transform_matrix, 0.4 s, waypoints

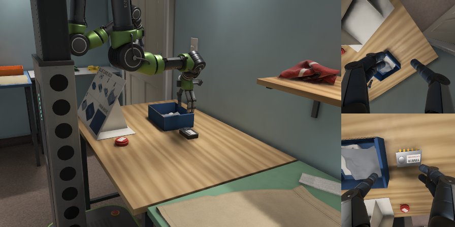R 443 -92 135, 0 0 -100, -6 -100 0, 89, tips 0 -53 146, 12 52 147, -12 53 147. L 376 308 338, 0 0 -100, 76 66 0, 54, tips 0 36 146, 12 -35 147, -12 -35 146. Base. Camera -278 -1198 537, 48 82 -32, 87 -50 3
right matrix: 0.998 -0.064 0.000 0.443 -0.064 -0.998 0.002 -0.092 -0.001 -0.002 -1.000 0.135; gripper: 0.089; thumb: 0.000 -0.053 0.146; index: 0.012 0.052 0.147; middle: -0.012 0.053 0.147
left matrix: -0.655 0.755 0.001 0.376 0.755 0.655 0.003 0.308 0.002 0.003 -1.000 0.338; gripper: 0.054; thumb: 0.000 0.036 0.146; index: 0.012 -0.035 0.147; middle: -0.012 -0.035 0.146
base: 0.000 0.000 0.000

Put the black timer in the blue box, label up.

right matrix: 0.998 -0.062 -0.002 0.443 -0.063 -0.998 -0.004 -0.125 -0.001 0.004 -1.000 0.110; gripper: 0.104; thumb: 0.000 -0.062 0.146; index: 0.012 0.060 0.147; middle: -0.012 0.060 0.147
left matrix: -0.655 0.755 0.000 0.376 0.755 0.655 0.003 0.309 0.003 0.002 -1.000 0.338; gripper: 0.055; thumb: 0.000 0.037 0.146
